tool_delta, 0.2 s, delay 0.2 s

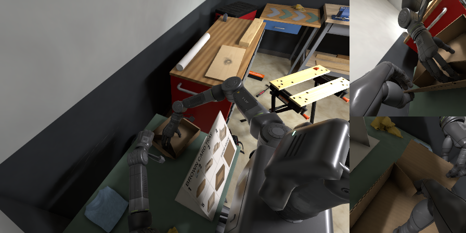R -28 872 540, 10 98 -15, -68 -4 -73, 96, tips 15 -10 123, 21 106 124, 4 106 125, -13 107 122, -27 100 104. L -159 791 502, -12 89 45, -24 41 -88, 9, tips 14 -34 124, 21 -56 125, 4 -59 125, -13 -64 121, -27 -62 109. Base. Camera 1689, -2 76 65, 100 2 0

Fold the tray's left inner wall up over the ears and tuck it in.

R500499504501501501500t500503500i499500500m498498501r500500500l499507496 L491523507508505495491t502493498i500501500m500500500r500500500l500502500 B500500500
